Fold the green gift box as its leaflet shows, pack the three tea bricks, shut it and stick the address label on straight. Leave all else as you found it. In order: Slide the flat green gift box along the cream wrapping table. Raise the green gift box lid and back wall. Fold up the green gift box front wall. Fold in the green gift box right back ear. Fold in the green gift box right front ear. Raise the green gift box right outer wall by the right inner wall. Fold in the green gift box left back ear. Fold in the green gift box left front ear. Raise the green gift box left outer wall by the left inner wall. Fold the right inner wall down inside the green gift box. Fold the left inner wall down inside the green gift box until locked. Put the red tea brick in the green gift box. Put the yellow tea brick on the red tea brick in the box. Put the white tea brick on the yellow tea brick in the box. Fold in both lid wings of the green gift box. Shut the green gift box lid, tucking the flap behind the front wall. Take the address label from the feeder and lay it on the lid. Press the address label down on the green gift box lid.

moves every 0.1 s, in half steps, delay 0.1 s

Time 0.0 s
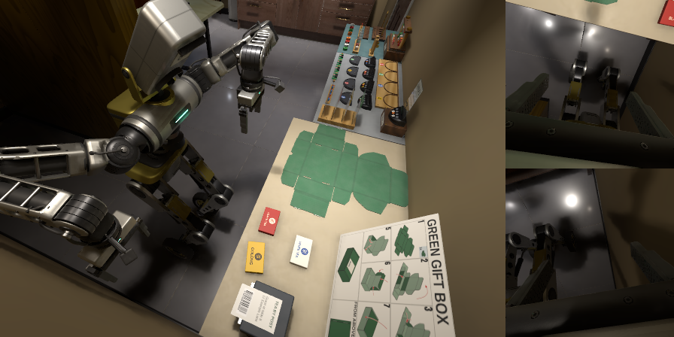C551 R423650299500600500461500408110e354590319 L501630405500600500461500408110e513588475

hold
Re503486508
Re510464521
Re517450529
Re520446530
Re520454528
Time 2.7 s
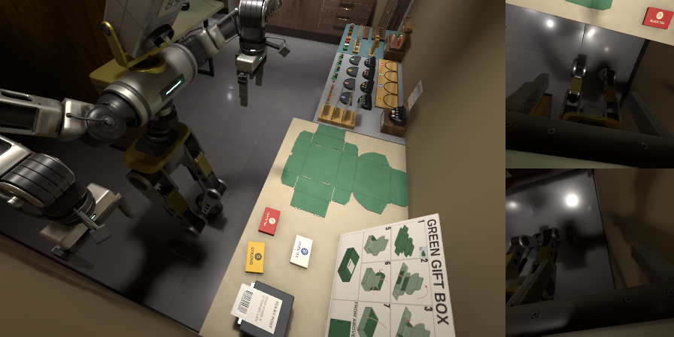C551 R423623299500600500461500408110e359550326 L501603405500600500461500408110e513561475

hold
B500500501
B500500505
B500500512
B500500519
B500500525
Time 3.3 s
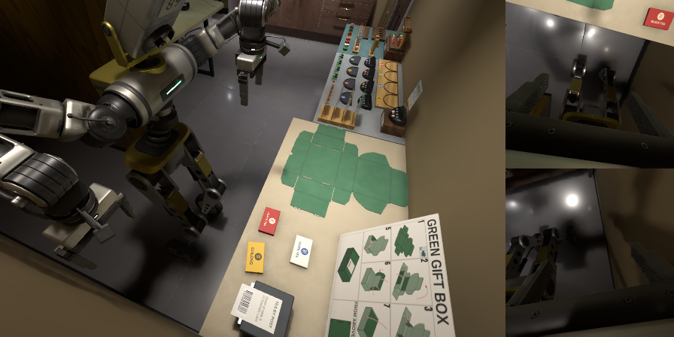C551 R426623299500600500464500407110e362550325 L501603408500600500464500407110e511561479

B500500531
R502500501 B500500537
B500500543
B500500548
L499500502 B500500553
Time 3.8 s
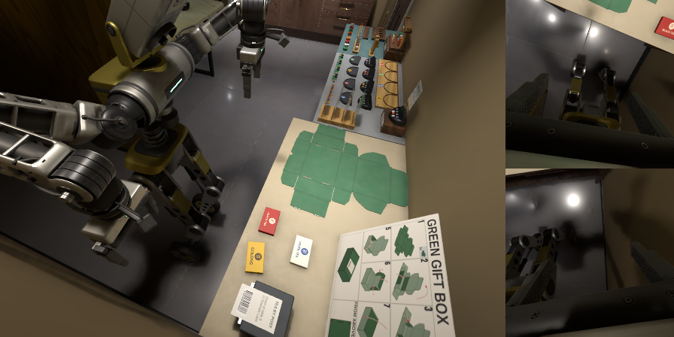C551 R440623301500600500475500403110e373550319 L501603418500600500475500403110e503561489

B500500558
B500500563
B500500568
B500500571
R502500501 B500500574
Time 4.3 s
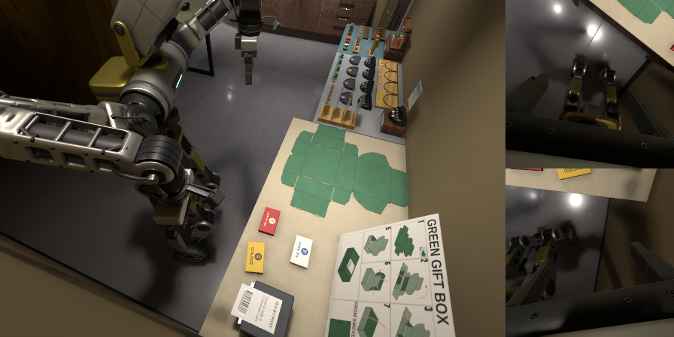C551 R469623311500600500501500400110e402550311 L498603440500600500501500400110e479561511

B500500577
B500500580
L499500502 B500500581
B500500582
B500500583
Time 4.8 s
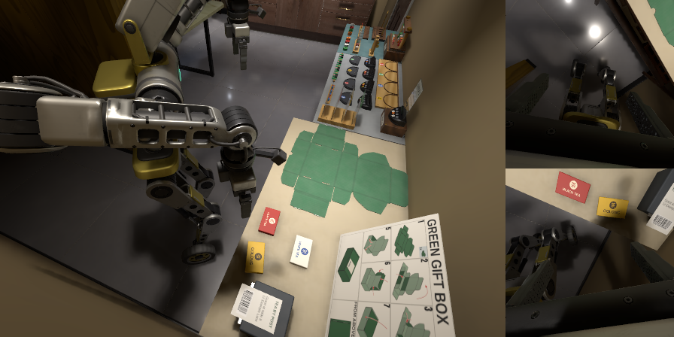C551 R495623329500600500527500404110e428550310 L489603461500600500527500404110e455561523

B500500584
B500500584
B500500583
B500500582
B500500580
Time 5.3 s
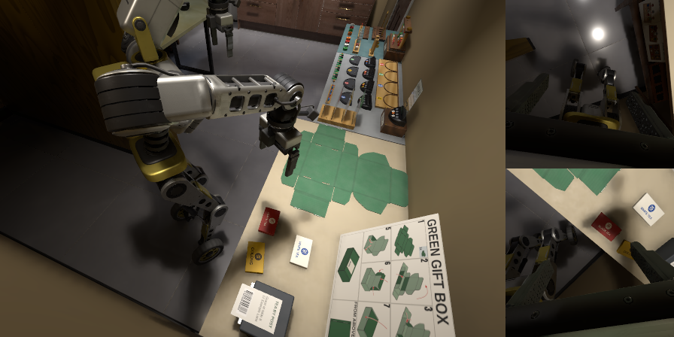C551 R521623362500600500559500419110e467550323 L469603483500600500559500419110e412562530

B500500578
B500500575
B500500572
B500500569
B500500565
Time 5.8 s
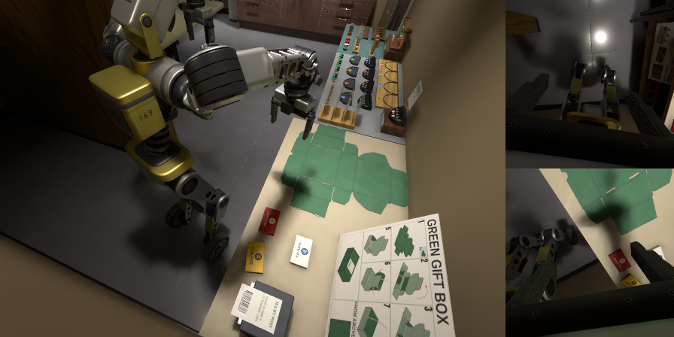C551 R531623391500600500578500437110e487550337 L449603495500600500578500437110e386562526

L502500501 B500500560
B500500555
R501500498 B500500550
B500500545
B500500539
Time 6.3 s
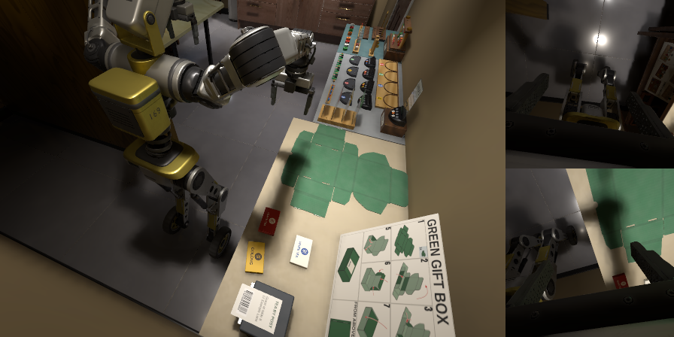C551 R534623418500600500590500456110e503550355 L431603501500600500590500456110e362562517

B500500533
B500500527
L501500498 B500500521
R499500497 B500500515
L503500499 B500500508
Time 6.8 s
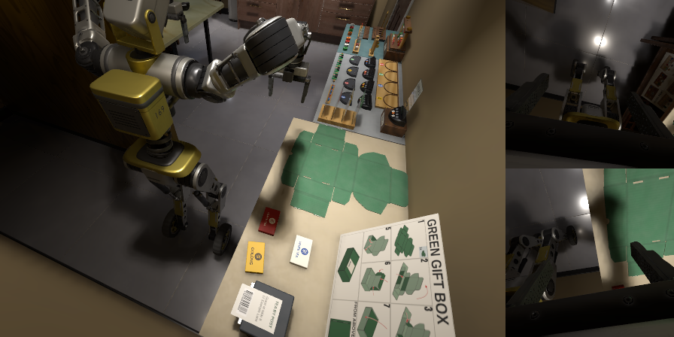C551 R533623432500600500595500467110e510550366 L421603502500600500595500468110e350562509

B503500502
B513500500
B527500500
B541500500
B552500500
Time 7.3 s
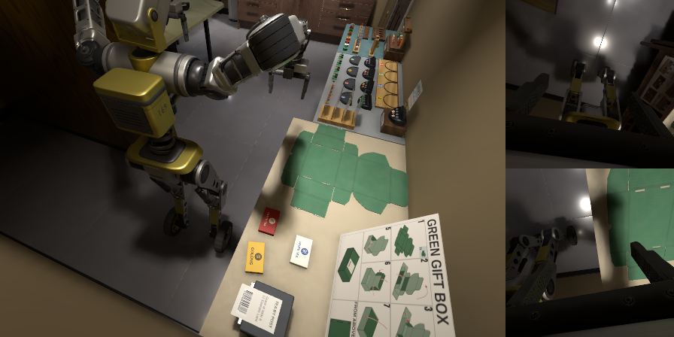C551 R534623438500600500595500469110e512550372 L422603506500600500595500469110e351561514

B557500500
B557500501
B552500501
B542500500
L499498497 B530500500
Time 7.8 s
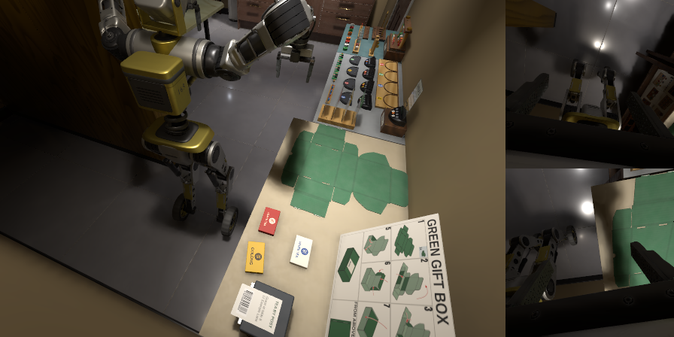C551 R544623469500600500595500469110e522550405 L432603538500600500595500469110e362561546

B515500500
B503500498
B498500493
B499500487
B500500480
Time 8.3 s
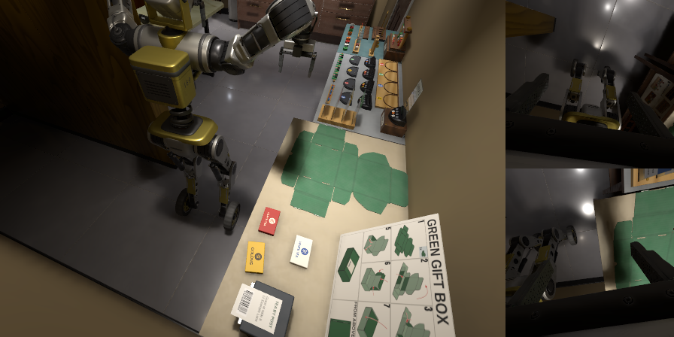C551 R546623472500600500595500468110e523550406 L434603542500600500595500468110e365561551

R502500501 B500500473
B500500466
B501500460
B501500454
R500500500 B500500449
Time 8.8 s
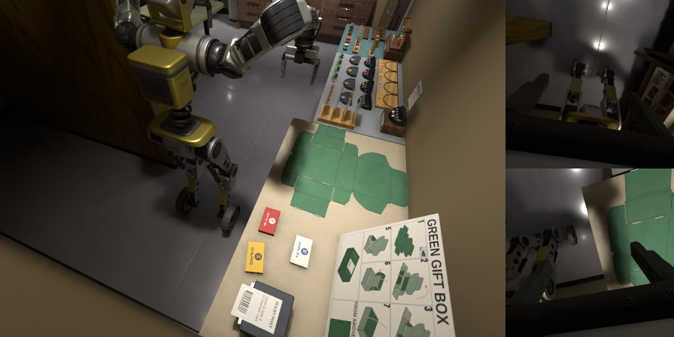C551 R547623458500600500590500456110e515550394 L445603541500600500590500456110e378561559

B500500444
R499500497 L501500498 B500500439
B500500434
B500500430
B500500427
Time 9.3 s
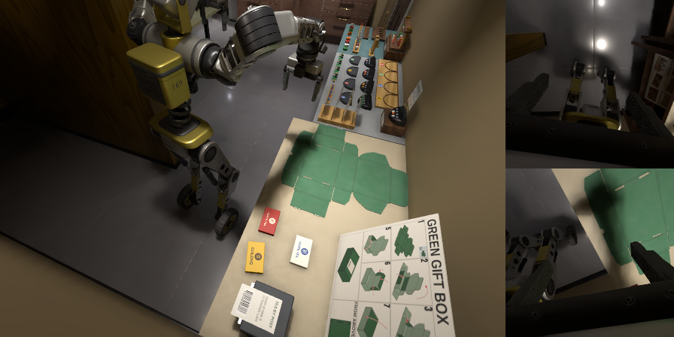C551 R544623431500600500577500437110e497550375 L464603536500600500577500437110e404561568

B500500424
B500500421
B500500419
B500500418
B500500417
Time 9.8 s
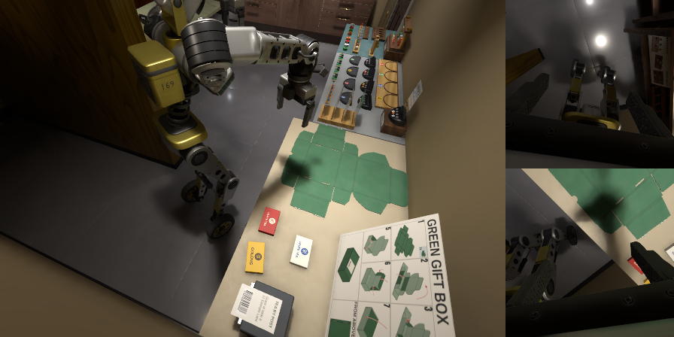C551 R531623398500600500555500417110e469550359 L486603522500600500555500417110e438561571

B500500416
B500500416
R498500499 B500500417
B500500419
R500500500 B500500421
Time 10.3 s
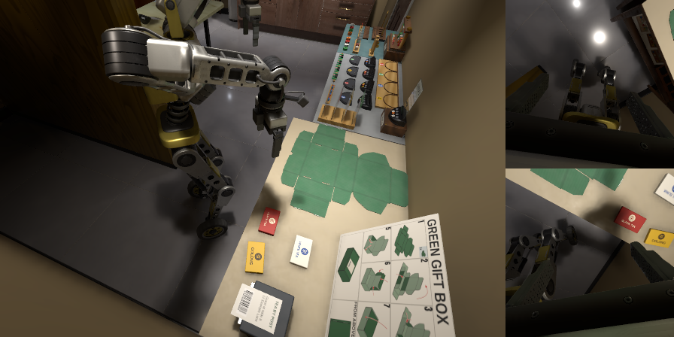C551 R507623369500600500526500403110e436550351 L503603501500600500526500403110e473561562

B500500423
B500500425
B500500429
B500500433
B500500437
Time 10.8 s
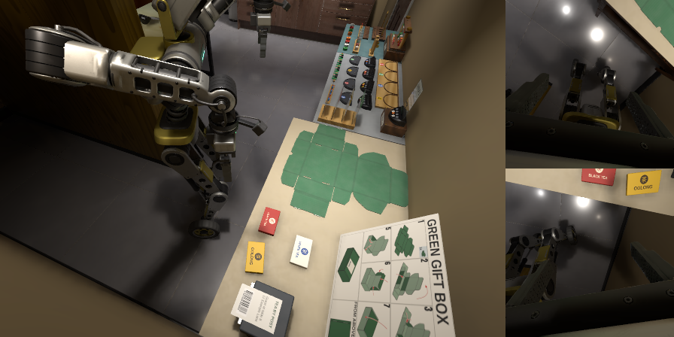C551 R479623350500600500498500400110e406550354 L512603478500600500498500400110e501561546

B500500442
B500500447
B500500453
B500500458
R502500501 B500500464
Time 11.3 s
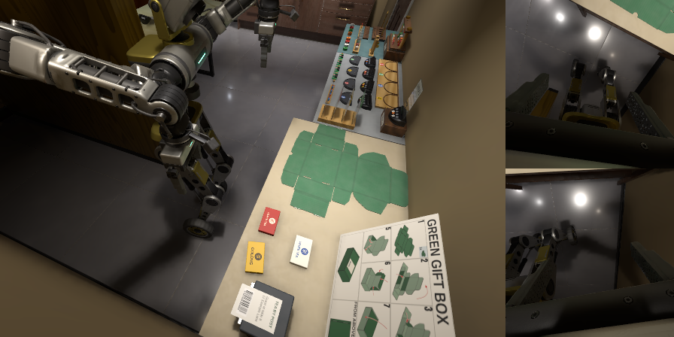C551 R456623342500600500477500403110e386550360 L515603460500600500477500403110e517561530

B500500471
B500500478
B500500484
R502500501 L501500503 B500500490
hold
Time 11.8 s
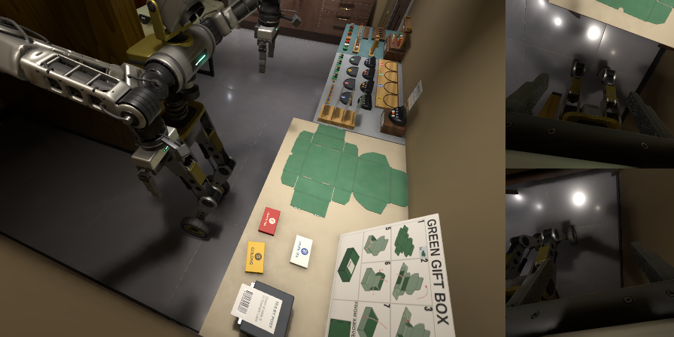C551 R445623341500600500468500405110e379550364 L515603453500600500468500405110e522561523

hold
hold
L498500499
L496502496497498505500
L488504487492494512500
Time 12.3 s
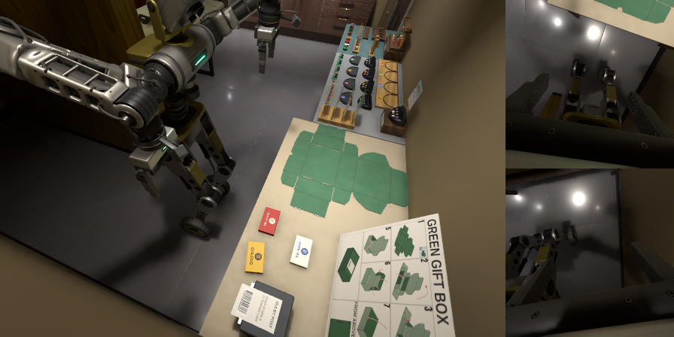C551 R445623341500600500468500405110e379550364 L514603452499600499469499405110e522562523

L482504482488490519500e502506505
L476502477486486524500e501506507
L470498467482480531500e504512506
L467494459479476541500e507518508
L466486452476470548500e506520510
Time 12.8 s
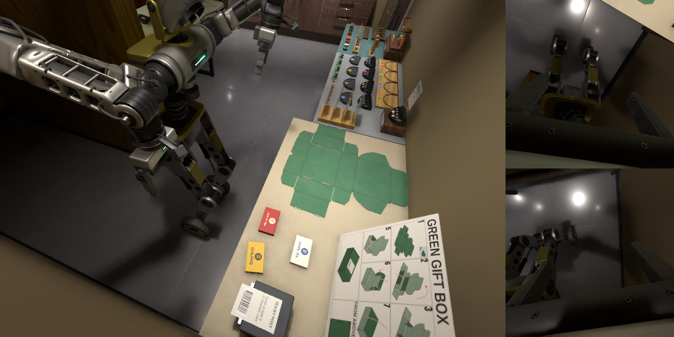C551 R445623341500600500468500405110e379550364 L507603444474595483487479403110e523565525

L469474446473464554500e506522514
L476460441472458560500e505524516
L490448435473452567500e505524516
L510436431474446574500e507530517
L536424433475440581500e506534519
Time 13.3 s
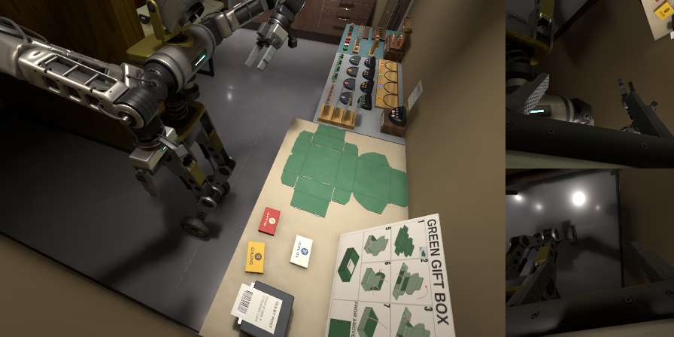C551 R445623341500600500468500405110e379550364 L502593430443564449538465414110e525570528

L568420440478434588500e503536524
L603424447480430593500e502534523
L638434462482426598500e501536525
L669454480484424604500e500536522
L692482501485424609500e499534520
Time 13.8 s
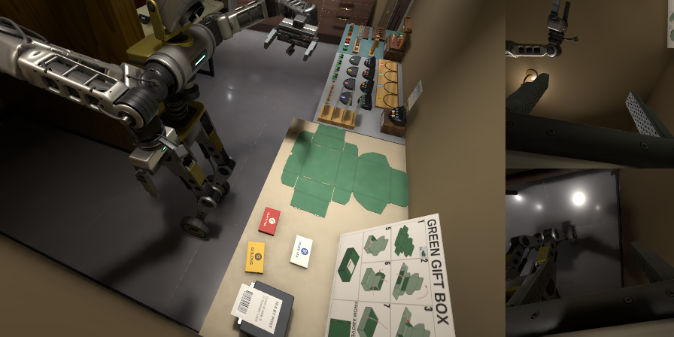C551 R445623341500600500468500405110e379550364 L529573415463505407592517464110e526579533

L702516517489426615500e500530513
L698546528491428621500e504530506
L681570536488432626500
L655586538482438625500
L626596539479442617500
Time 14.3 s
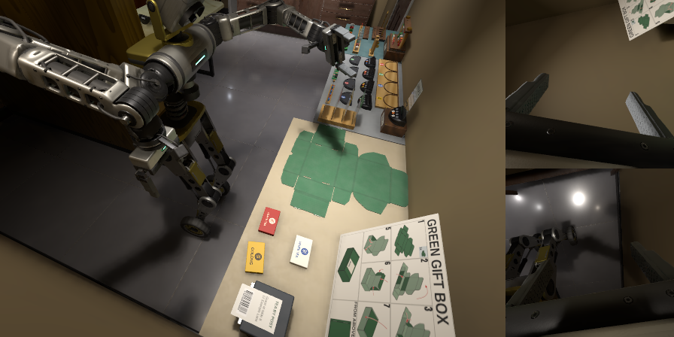C551 R445623341500600500468500405110e379550364 L585586422540499409516599506110e527587535

L599602539478444610500e512512477
L577604539475444602500e509506478
L560606541476442593500e509508478
L544606547476440587500e508510479
L526602547477440580500e508510479
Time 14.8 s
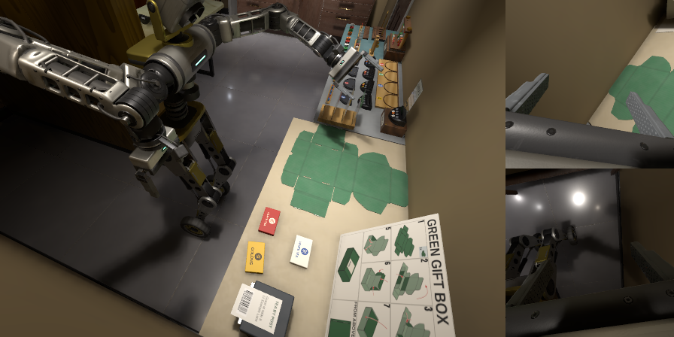C551 R445623341500600500468500405110e379551364 L605615433568537436434569470110e530590529

L513598545479442572500e508512479
L501590543483444565500e507512481
L493582541486446558500e507512481
L484572537488450550500e506510483
L481564533492456543500e503502486
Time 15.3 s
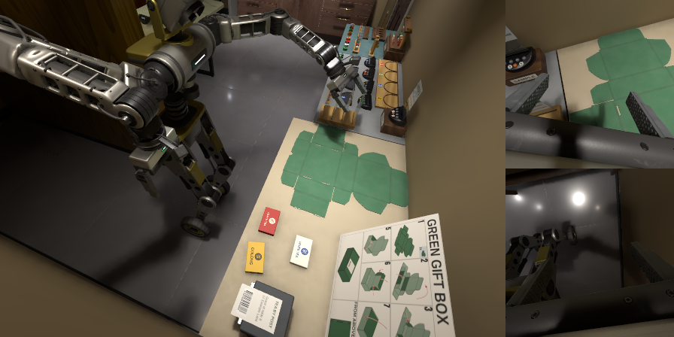C551 R445623341500600500468500405110e379550363 L605639445562570463435518426110e531594525

Re498506504 L480554530495460536500e504504488
L479538523496466530500e502504492
L482530518497474523500
L487528513498480517500
L491516509499486511500
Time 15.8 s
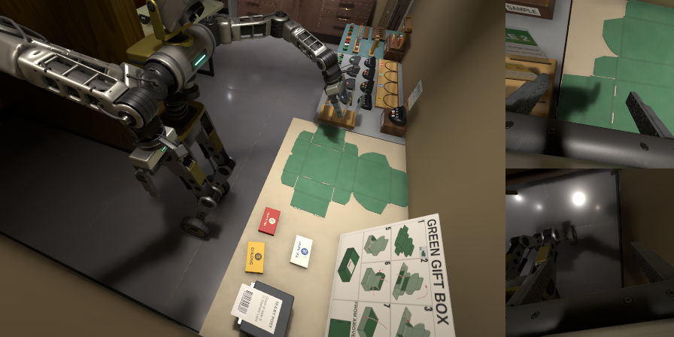C551 R445623341500600500468500405110e379550364 L600650451550583478457501410110e532595522

L494506504499494506500
hold
L500500500500500500500
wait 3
R501502498
R504504496502502496500e497510492
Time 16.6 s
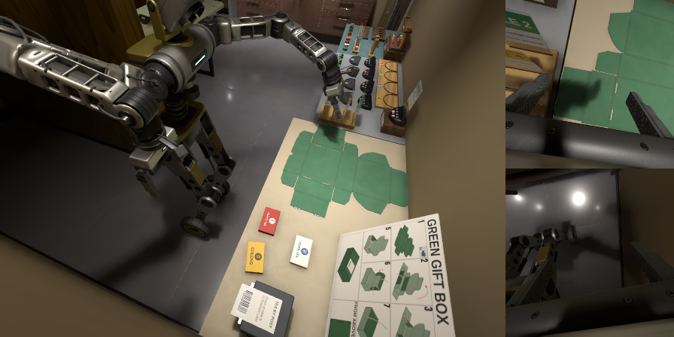C551 R445623341500600500468500405110e379550364 L599651451549585479460500408110e532595522

R509508491503504495500e494518486
R513512487504506493500e496526478
R517516484505508491500e494532472
R522522482505510489500e495538466
R528526480506510487500e501544462
